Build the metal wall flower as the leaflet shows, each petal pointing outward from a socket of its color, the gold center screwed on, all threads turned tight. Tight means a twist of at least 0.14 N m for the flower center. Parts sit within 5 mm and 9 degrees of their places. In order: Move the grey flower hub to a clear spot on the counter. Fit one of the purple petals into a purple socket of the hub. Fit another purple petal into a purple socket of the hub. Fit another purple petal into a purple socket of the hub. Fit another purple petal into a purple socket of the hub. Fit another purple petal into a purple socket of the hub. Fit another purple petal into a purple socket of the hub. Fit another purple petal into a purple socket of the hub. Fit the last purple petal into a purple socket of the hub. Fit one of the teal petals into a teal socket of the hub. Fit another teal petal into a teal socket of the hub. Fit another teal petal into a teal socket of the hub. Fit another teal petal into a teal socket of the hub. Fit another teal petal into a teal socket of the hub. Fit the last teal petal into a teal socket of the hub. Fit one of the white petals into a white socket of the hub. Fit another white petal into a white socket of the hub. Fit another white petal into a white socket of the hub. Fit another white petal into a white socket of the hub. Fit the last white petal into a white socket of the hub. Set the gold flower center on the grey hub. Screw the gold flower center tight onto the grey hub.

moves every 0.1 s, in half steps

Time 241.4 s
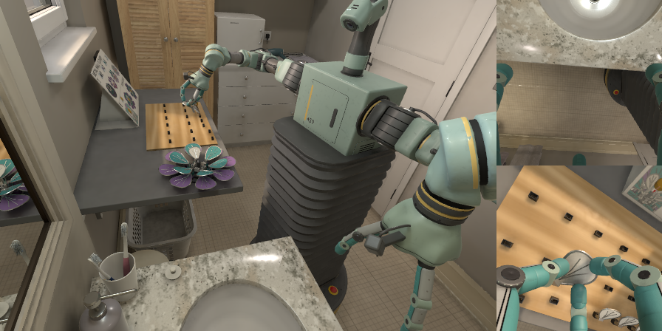C535 R441622539454588493476495597026t500479645i518510646m481510646e521580589 L568592312500600500420500560142t500582647i571459647m429459647e631562322

R447492366495590454500
R459494367500592457500
R468494369506592461500
R484496374512592465500
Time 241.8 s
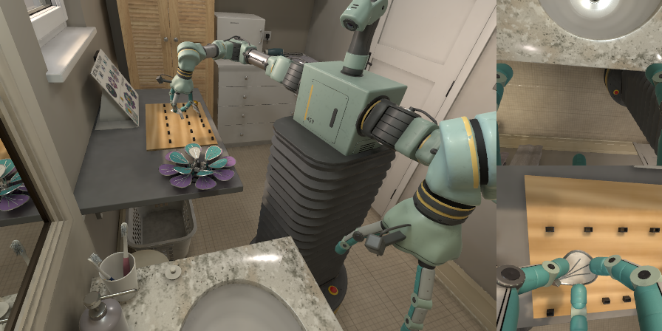C535 R434622519477597509524497597026t500479645i519510646m481510646e491566569 L568592312500600500420500560142t500582647i571459647m429459647e631562322

R498496378516592470500
R515498386522592473500
R532498393527592476500
R550498402533592480500
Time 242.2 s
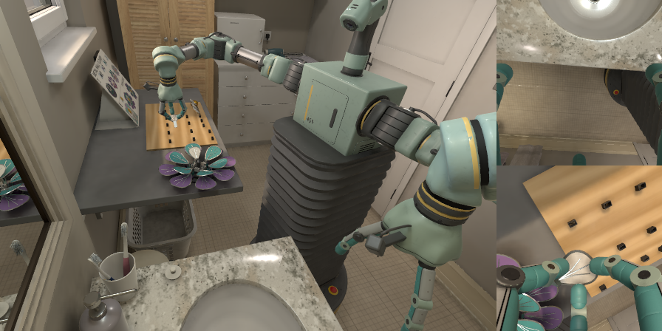C535 R435622501502597524565480573026t500479645i519510646m481510646e475560545 L568592312500600500420500560142t500582647i571459647m429459647e632562322

R564498405540590482500
R579498411545588485500
R588498416550586488500
R598500421556582491500
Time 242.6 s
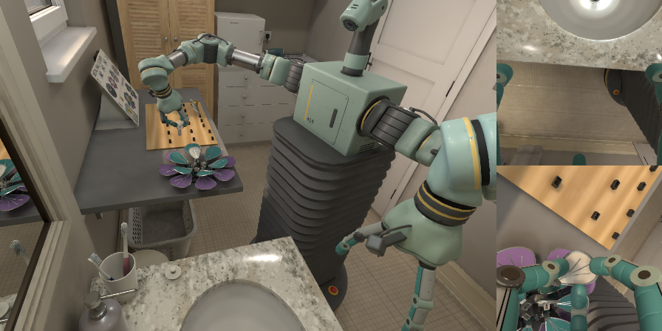C535 R446622487526588539588462529026t500479645i519510646m481510646e467559524 L568592312500600500420500560142t500582647i571459647m429459647e632562322

R604500421559580494500e483502380
R611502417561572497500e489502377
R611506412560564499500e495504375
R595524418547548499500e497524389
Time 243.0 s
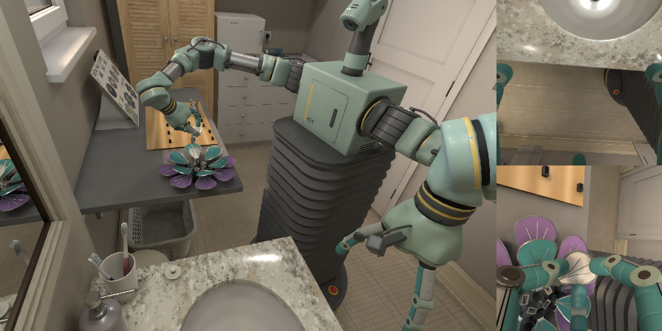C535 R463622474546573550588458480026t500479645i519510646m481510646e465559506 L568592312500600500420500560142t500582647i571459647m429459647e632562322

R572544430531530499500e498548412
R543558455516516500500e498556443
R523562478
R509546492
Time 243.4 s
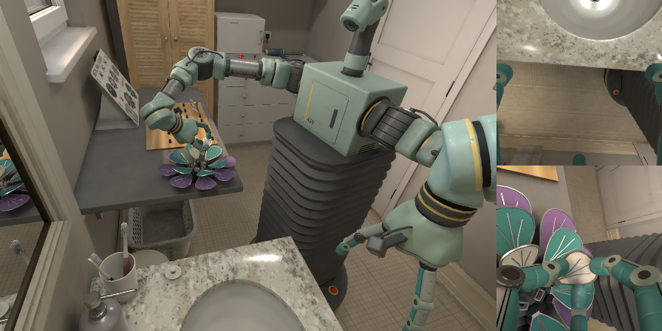C535 R472629465553566553584462462026t500479645i519510646m481510646e465566496 L568592312500600500420500560142t500582647i571459647m429459647e632562322

hold
hold
hold
hold
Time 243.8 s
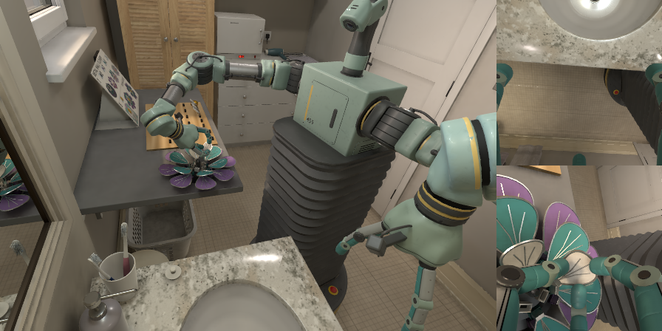C535 R472633464554566553584462462026t500479645i519510646m481510646e465569495 L568592312500600500420500560142t500582647i571459647m429459647e632562322

hold
R502506506500500503500
R505516506
R505520506
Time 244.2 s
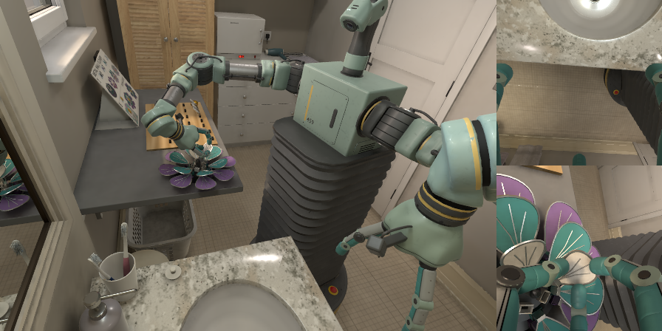C535 R472634465553566553585463462026t500479645i519510646m481510646e465570495 L568592312500600500420500560142t500582647i571459647m429459647e632562322

R504520505
R503516503
R503514503
R503512503
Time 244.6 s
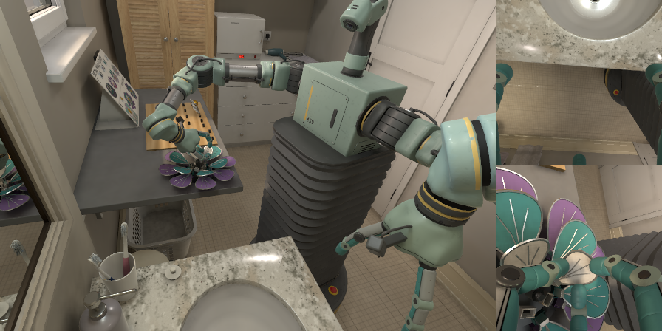C535 R473637465553566553585463462026t500479645i519510646m481510646e465572495 L568592312500600500420500560142t500582647i571459647m429459647e632562322

R501510504
R501508504
hold
hold
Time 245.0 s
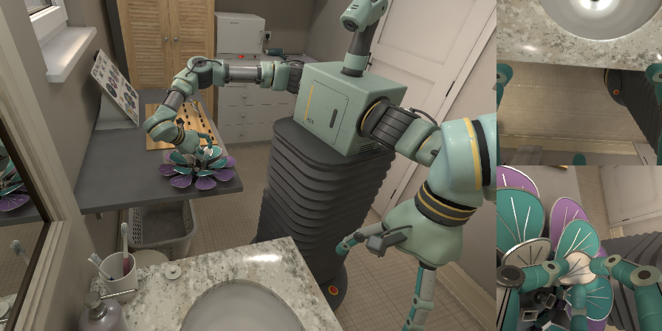C535 R473638465553566553585463462026t500479645i519510646m482510646e465573495 L568592312500600500420500560142t500582647i571459647m429459647e632562322

hold
R501498502
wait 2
R501502502
R500508503
R501510504
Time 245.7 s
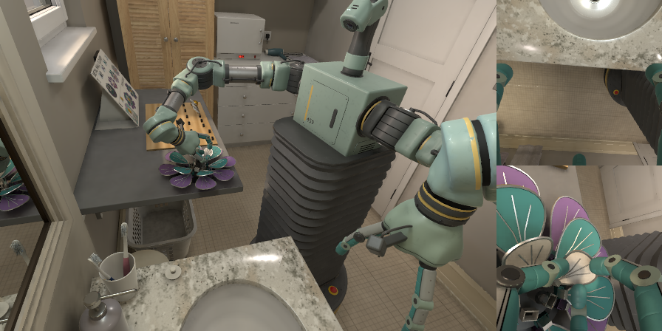C535 R473639465553566553585463462026t500479645i519510646m482510646e465574495 L568592312500600500420500560142t500582647i571459647m429459647e632562322

R501510504i485492493
Rt500506497i489494495m510495495
R500500500t500501500i497499499m503499499
R492486494t500496502i502502501m497502501
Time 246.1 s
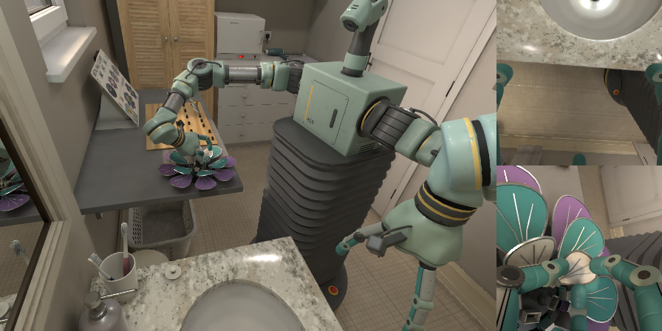C535 R473640465553566553585463462026t500479645i519510646m482510646e465575495 L568592312500600500420500560142t500582647i571459647m429459647e632562322

R483470486t500495502i503503501
R474446494497496500500t500496501i504503501m496503501
R472428511489490499500i502501500
R476428542469472498500m499501500
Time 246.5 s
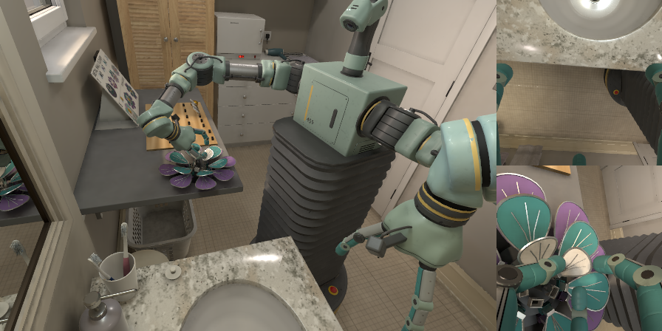C535 R468633464552568553586462465035t500475647i522513647m478513647e465569493 L568592312500600500420500560142t500582647i571459647m429459647e632562322

R479438568446450496500t500497500i503502500m497502500
R484456585431432496500i503502500
R483470591426420497500
R486480591429412501500
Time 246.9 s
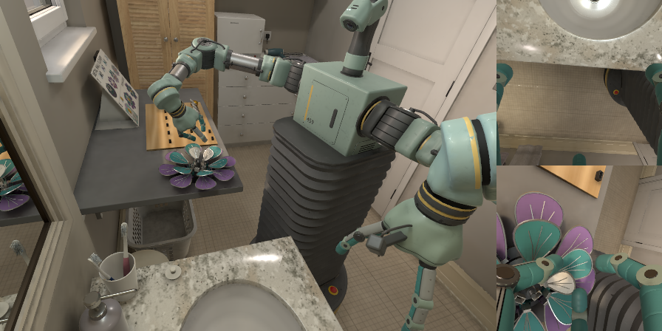C535 R465626476536584541589456511041t500472647i524514647m476514647e465561513 L568592312500600500420500560142t500582647i571459647m429459647e632562322

R485484590433406505500
R485486590440402510500
R485488590445400516500
R486488591452398521500
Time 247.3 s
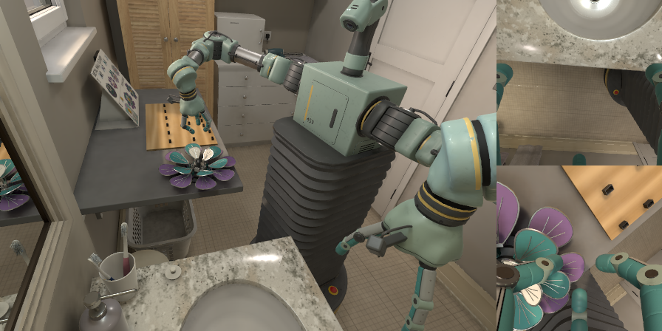C535 R462625489513596524570473566041t500472647i524514647m475515647e472558539 L568592312500600500420500560142t500582647i571459647m429459647e632562322

R486490591457400524500
R486490594467410523500
R485490590477426522500
R489492567487450516500
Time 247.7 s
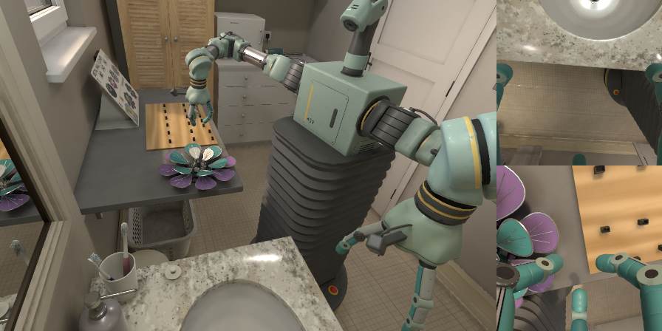C535 R459624503493599508533495594041t500472647i524514647m475515647e486561562 L568592313500600500420500560142t500582647i571459647m429459647e631562322

hold
hold
hold
hold
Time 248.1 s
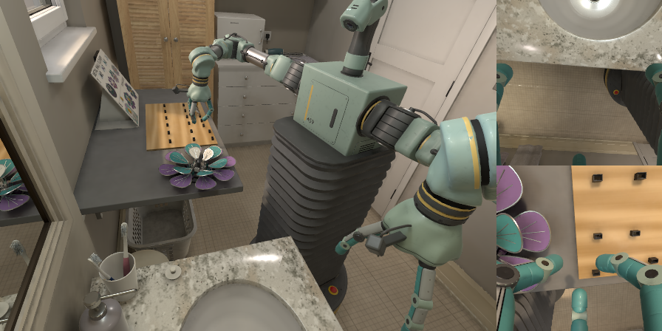C535 R458624506490599506526497597041t500472647i524514647m475515647e490563568 L568592312500600500420500560142t500582647i571459647m429459647e631562322

hold
hold
hold
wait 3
B498497500
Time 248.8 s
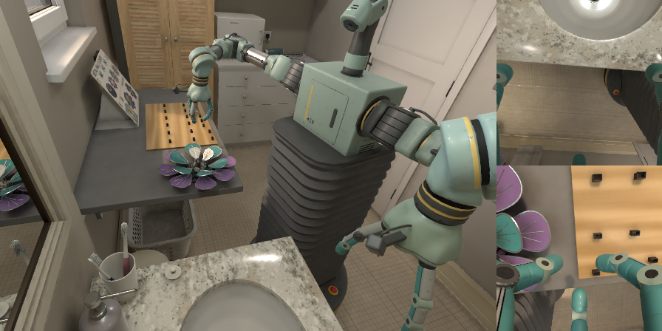C535 R458623506490599506526497597041t500472647i524514647m475515647e490563568 L568592312500600500420500560142t500582647i571459647m429459647e631562322

B492488500
B483476500
R502498511497500500500 B475464500
B469455500
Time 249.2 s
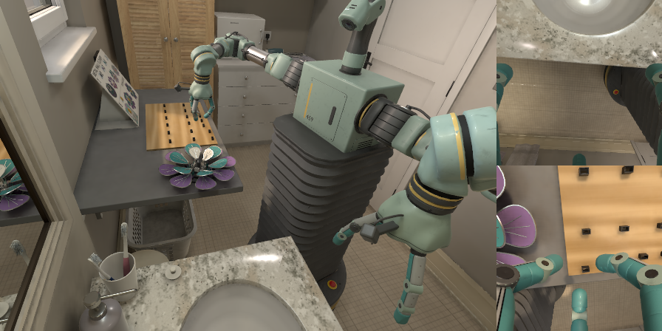C535 R459623515490599507526496597041t500472647i524514647m475515647e492564579 L569593321500600501420500560142t500582647i571459647m429459647e633562332

B466450500
B466450500
B469455500
B475463500
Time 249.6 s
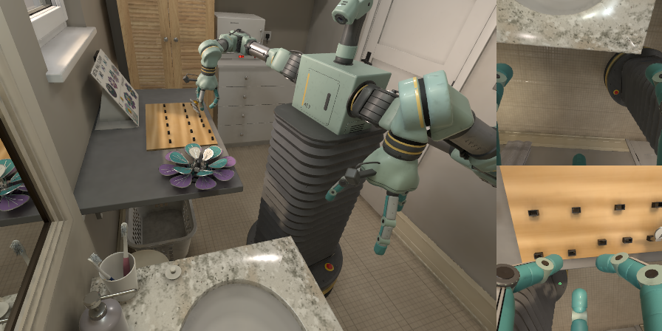C535 R461624542490599505526498597041t500472647i524514647m475515647e494563602 L571591348500600499420500560142t500582647i571459647m429459647e635562356

B482473500
R503496492 B490486500
hold
hold
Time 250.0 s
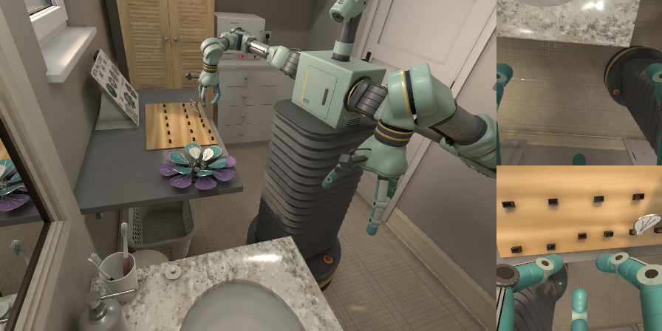C535 R462624550490599505526498597041t500472647i524514647m475515647e494563611 L572591357500600500420500560142t500582647i571459647m429459647e635562365

hold
hold
hold
hold
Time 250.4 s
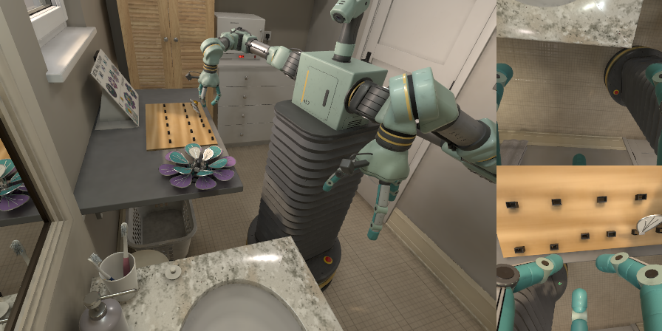C535 R462623549490599506526497597041t500472647i524514647m475515647e495564611 L572592355500600500420500560142t500582647i571459647m429459647e635562365

hold
hold
hold
hold
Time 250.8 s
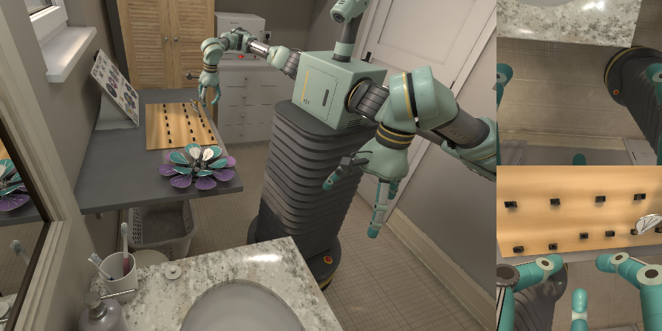C535 R462623549490599506526497597041t500472647i524514647m475515647e494564611 L572592356500600500420500560142t500582647i571459647m429459647e635562365

hold
hold
R495500531498488507500
R487504559497472515500
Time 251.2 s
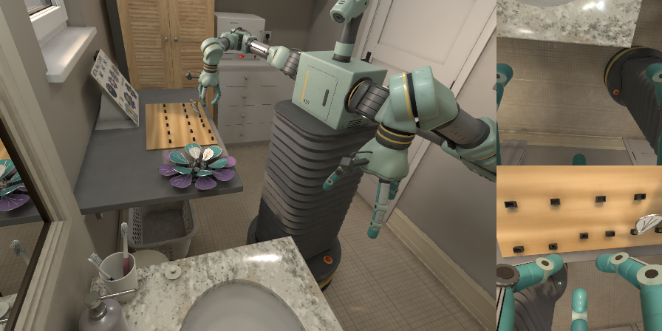C535 R462623550489599505525497597041t500472647i524514647m475515647e495564612 L572592356500600500420500560142t500582647i571459647m429459647e635562365

R483508581496446530500
R484512588497426542500
R485518590502412554500
R485522587507406560500
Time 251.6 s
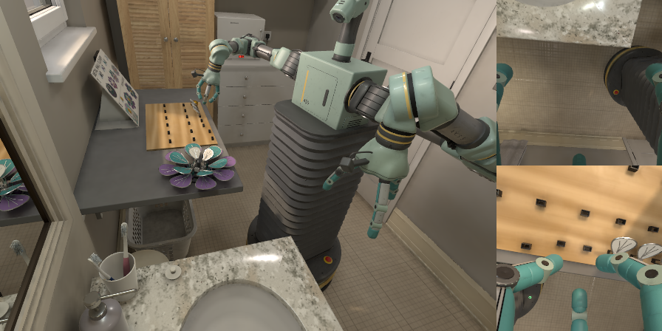C535 R459625562470595497492501600041t500472647i524514647m475515647e511574625 L572592356500600500420500560142t500582647i571459647m429459647e635562365

R487528583515408566500e664592570
R486536578522412568500e667588556
R486548573525422566500e653578537
R484558567526436557500e632564524
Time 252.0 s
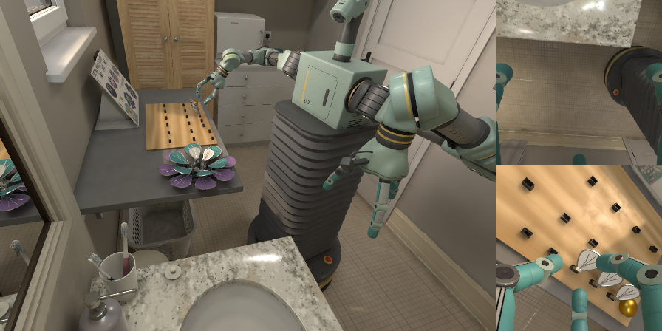C535 R455631574444581484449482584041t500472647i525514647m475515647e536587635 L572592356500600500420500560142t500582647i571459647m429459647e635562365

R477562549518456540500e580546510
R474556531510476523500e531528499
R476538512
R485520505
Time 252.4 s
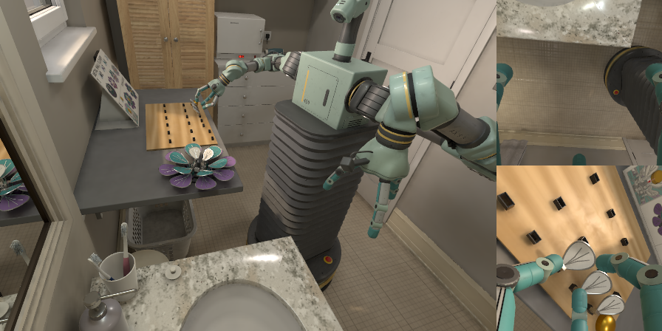C535 R451639580434572478439466571041t500472647i524514647m475515647e545593636 L572592356500600500420500560142t500582647i571459647m429459647e635562365

hold
hold
hold
hold
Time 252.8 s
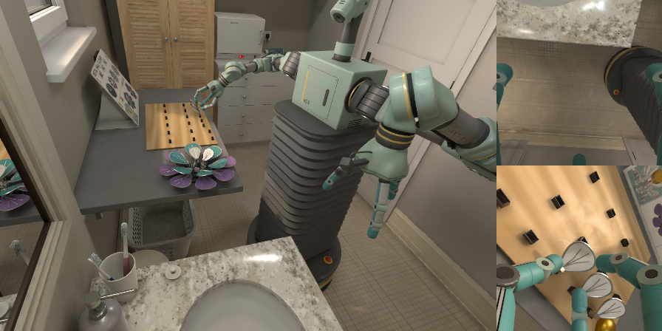C535 R450640580434572478439465571041t500472647i524514647m475515647e545593636 L572592356500600500420500560142t500582647i571459647m429459647e635562365

R492510497
R482520492501500502500
R477524491
R479522491
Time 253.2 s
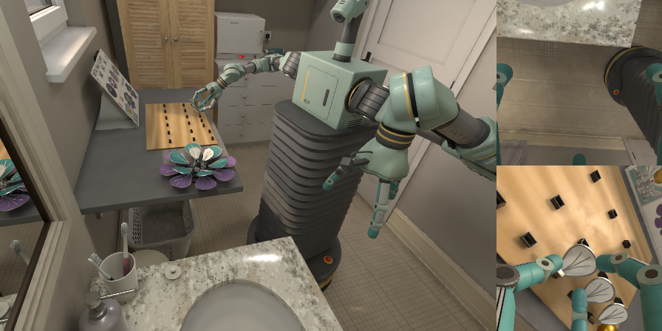C535 R448643579433571478439465571041t500472647i524514647m475515647e542593635 L572592356500600500420500560142t500582647i571459647m429459647e635562365

R483516496
R489510496500500500500
hold
hold
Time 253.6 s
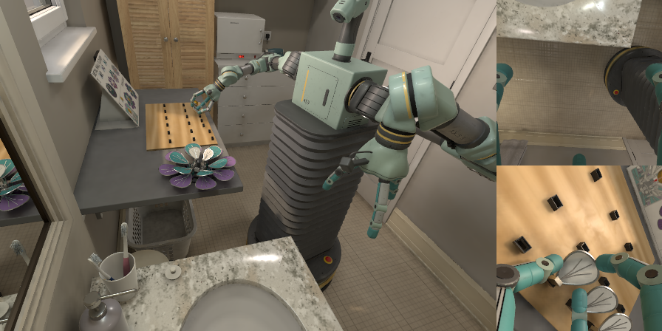C535 R446645578433571479439465571041t500472647i524514647m475515647e539593634 L572592356500600500420500560142t500582647i571459647m429459647e635562365

R500500500
Rt500505500i497498500m503498500
Ri496497500m504497500
Rt500505500i496497500
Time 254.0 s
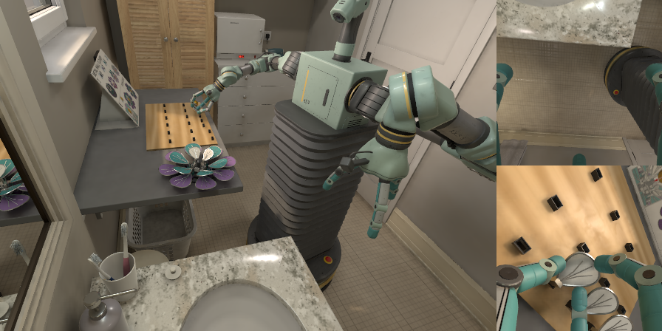C535 R445646578433571479439465571035t500475647i522513647m478513647e539593634 L572592356500600500420500560142t500582647i571459647m429459647e635562365

Rt500500499i500499500m504497500
Rt500503499i497498499m503498499
R501498502t500507498i492496497m507496497
Rt500507498
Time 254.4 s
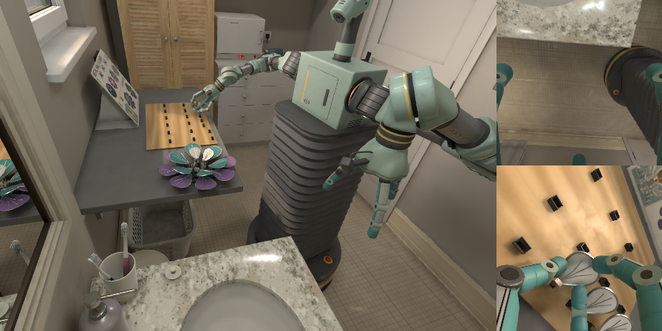C535 R446645578433571479439465571028t500478646i519511646m481511646e539593634 L572592356500600500420500560142t500582647i571459647m429459647e635562365

Rt500506498i493496497
Rt500504498i493497497m506497497
Rt500504499i492496497m507496497
Rt500505498i491495496m509495496
Rt500506498i490495496m510495496
Rt500507497i489494495m511494495
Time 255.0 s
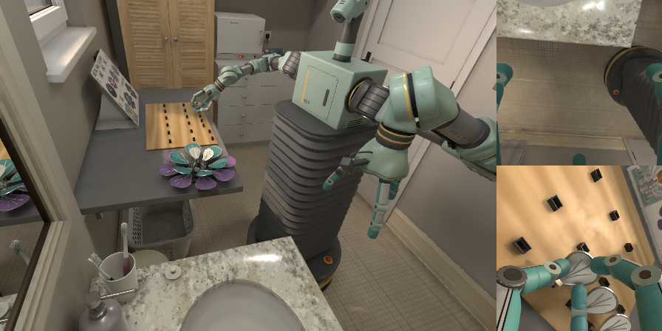C535 R446645578433571479439465571026t500481645i520511646m481511646e539593634 L572592356500600500420500560142t500582647i571459647m429459647e635562365

Rt500508497i488494495m512494495
R503498503498500507500i487493494m513493494
R505496503496500511500t500509496i485492493m514492493
R505492503495500512500
R505484503
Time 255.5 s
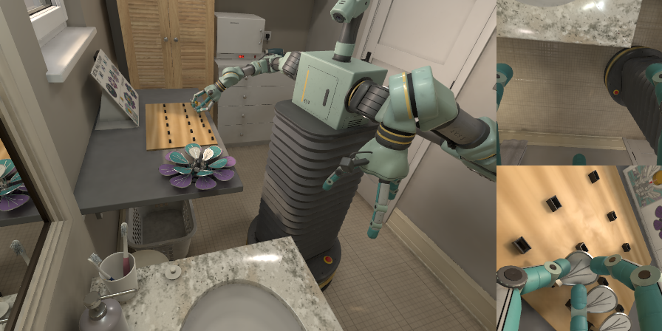C535 R446645579431568478441463572026t500481645i519510646m481510646e542595635 L572592356500600500420500560142t500582647i571459647m429459647e635562365

R503476500t500506497i490495495m510495495
R503466500e504496502
R503450500e500488503
R502432499e498484504
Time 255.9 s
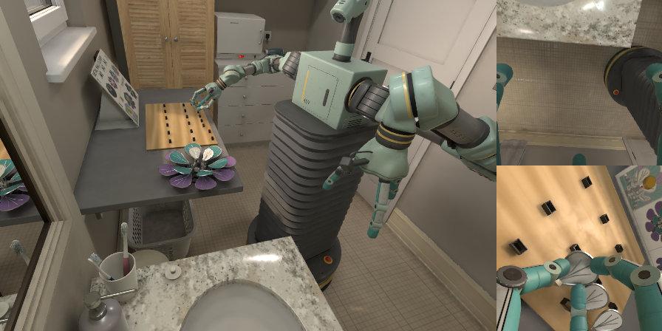C535 R446641579429567477441463572026t500481645i519510646m481510646e543595635 L572592356500600500420500560142t500582647i571459647m429459647e635562365

R502408490e487472503
R499394474502502499500e466466500
R487404427503502495500e409444486
R474428375505504488500e344418463
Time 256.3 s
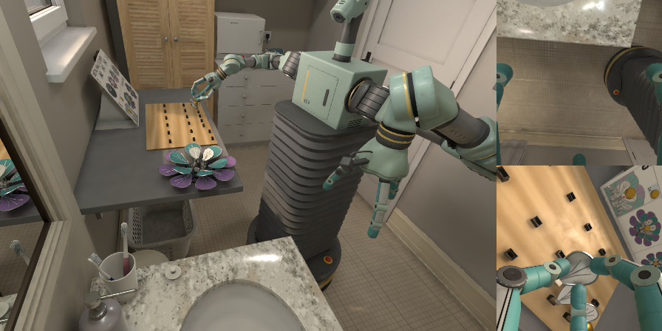C535 R446627575430568478442463572026t500481645i519510646m481510646e539590635 L572592356500600500420500560142t500582647i571459647m429459647e635562365

R458456335509504477500e288386426
R446476322511506467500
R441486313512508458500
R442492307515508453500t500508497i488494495m512494495
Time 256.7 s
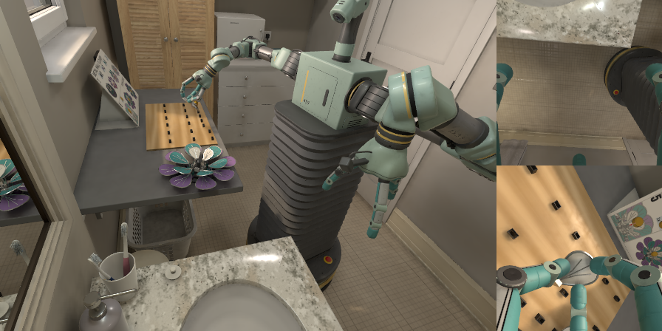C535 R438622550440579483438469572026t500480645i519510646m481510646e506572622 L572592356500600500420500560142t500582647i571459647m429459647e635562365

R454494300512508455500t500506498i490495496m510495496
R468494295511508464500t500508497i488494495m512494495
R490494299504508480500t500509496i487493493m513493494
R514496305500506500500t500508496i488494494m512494494e419462314
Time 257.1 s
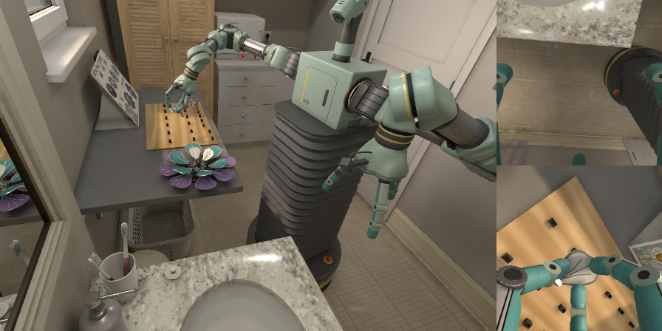C535 R431622519458590491436478574026t500480646i519510646m481510646e480557590 L572592356500600500420500560142t500582647i571459647m429459647e635562365

R542500319496506522500t500506497i490495495m510495495e442472336
R566500329491506542500e457478337
R587502338489506552500e467482325
R604500342486506554500
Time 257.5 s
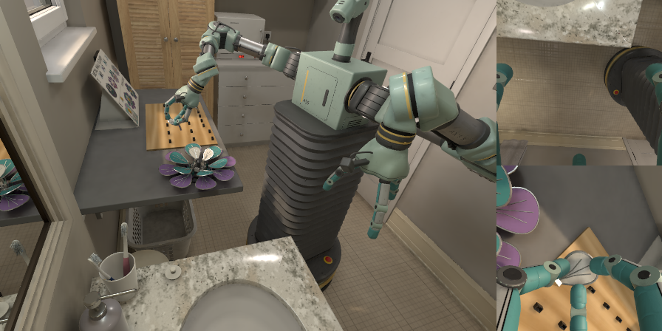C535 R438622491444582491443470576026t500480645i519510646m481510646e472553564 L572592356500600500420500560142t500582647i571459647m429459647e636562365

R608500346488506547500
R606502353490506535500
R589514370493504522500t500508497i489494495m512494495e528496306
R564536394t500507497i490495495m510495495e534504338
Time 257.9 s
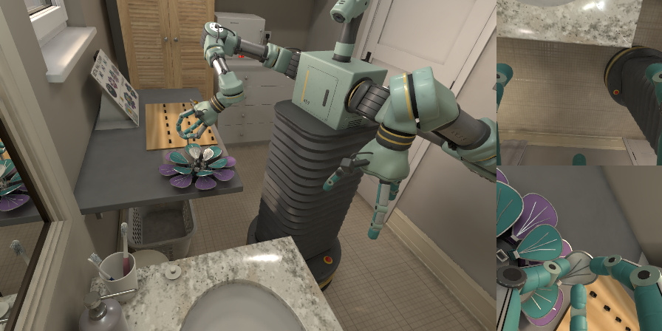C535 R454622467427568489453462580026t500480646i519510646m481510646e472550532 L572592355500600500420500560142t500582647i571459647m429459647e636562365

R541552428e528516383
R520562459
R510552484
R503534497
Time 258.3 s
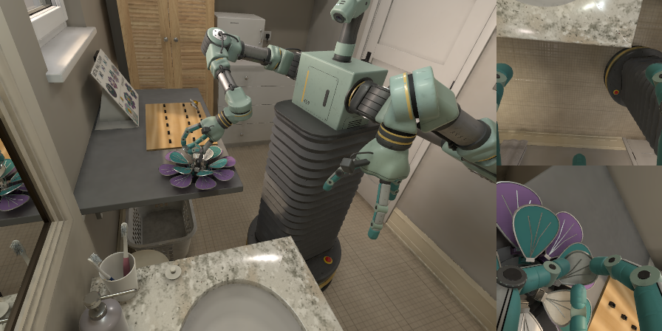C535 R458631458426566489454462580026t500480646i519510646m481510646e476553517 L572592355500600500420500560142t500582647i571459647m429459647e635562365

R501514502
hold
hold
hold
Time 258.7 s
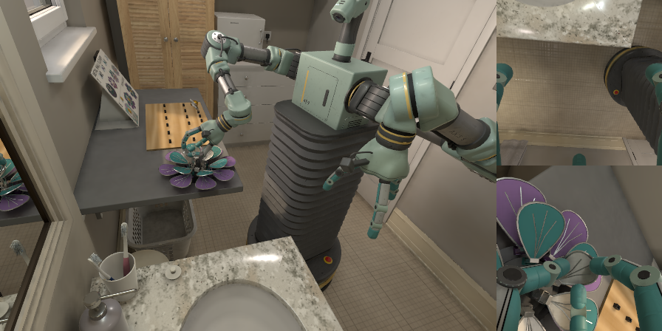C535 R458633458426566489454462580026t500480646i519510646m481510646e475555516 L572592355500600500420500560142t500582647i571459647m429459647e636562365

hold
R501504504501500502500
R500512506503498500500
R501516504
R501516504
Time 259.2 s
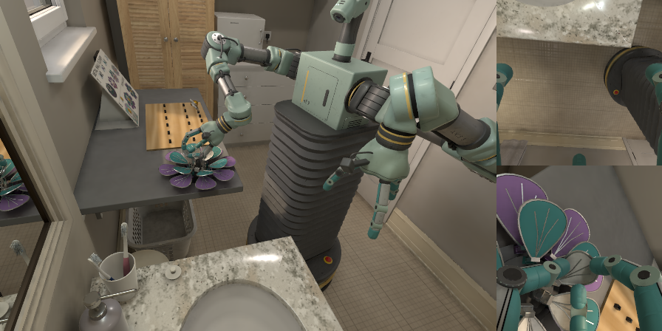C535 R458635458426566489453461579026t500480646i519510646m481510646e475556516 L572592355500600500420500560142t500582647i571459647m429459647e636562365

R500514503e504506489
R500512503e504506489
R500512503
R501510504
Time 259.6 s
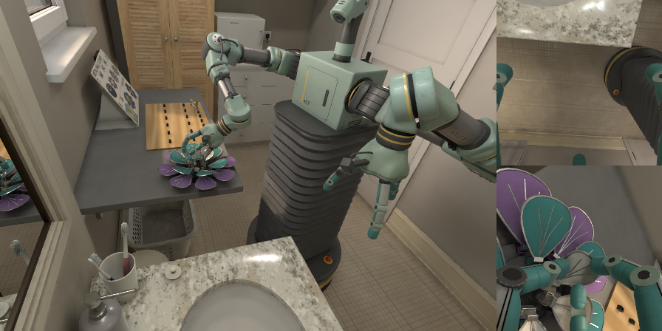C535 R458637458426566489453461579026t500480646i519510646m481510646e476556515 L572592355500600500420500560142t500582647i571459647m429459647e635562365

hold
hold
hold
hold
R501504502
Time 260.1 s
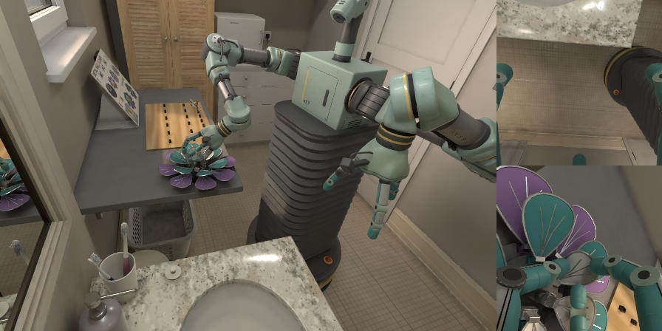C535 R458638458426566489453461579026t500480646i519510646m481510646e476557515 L572592355500600500420500560142t500582647i571459647m429459647e635562365

R501508502e504506489
R501510502e504504489
R500508503e505502488
Rt500504498i493497497m507497497e503502492
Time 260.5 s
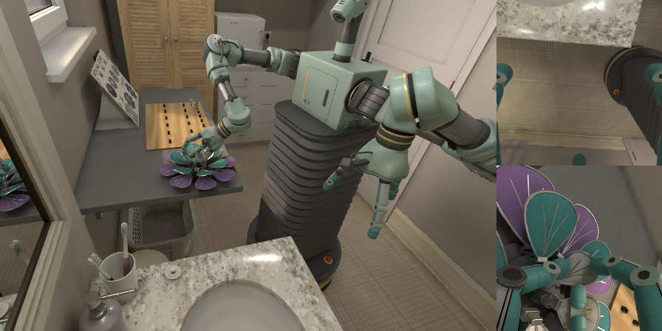C535 R458640458426566489453461579026t500480646i519510646m481510646e476557513 L572592355500600500420500560142t500582647i571459647m429459647e635562365

R501502504t500499500i499500499m502500499
Rt500495501i502502501m498502501
Rt500495501i503503501m497503501
Rt500496501
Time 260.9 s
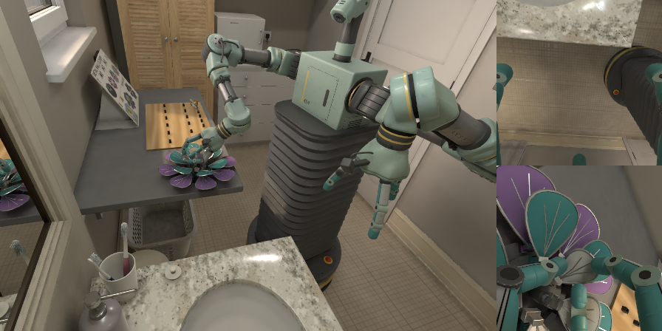C535 R458640458426566489453461579029t500476646i520512646m482510646e476557513 L572592355500600500420500560142t500582647i571459647m429459647e636562365

R503496503i502501500m495504501
R514486507m494504502
R526470512
R531446524m494504502
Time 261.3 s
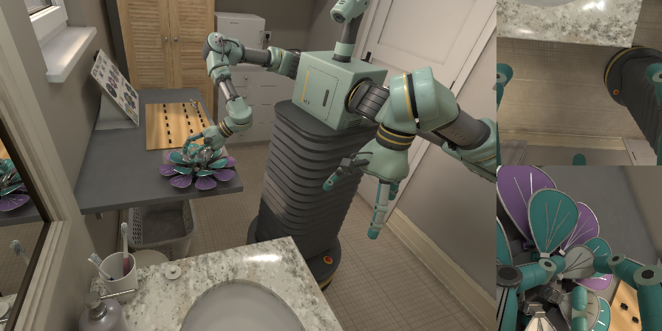C535 R461638459426566489453461579035t500475647i522513646m477513647e477556513 L572592355500600500420500560142t500582647i571459647m429459647e635562365

R527428540m498501500
R513428576500498500500m501499499
R499442615500498494500t500497500i503502500m500500499
R488464651503498485500
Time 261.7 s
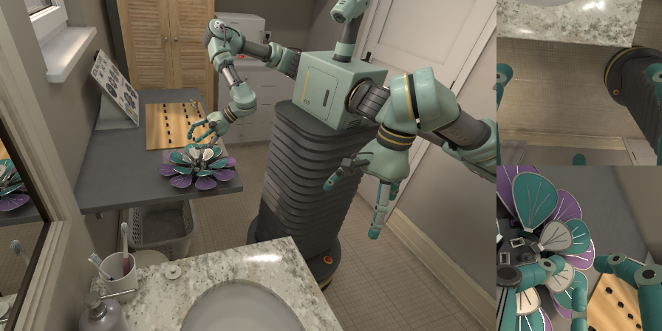C535 R463628470427567488452461579038t500473647i523513646m476514647e476546521 L572592355500600500420500560142t500582647i571459647m429459647e635562365

R481480670505496472500
R477490681507496459500t500499500
R477494684511494451500
R478494683509494450500e535530766
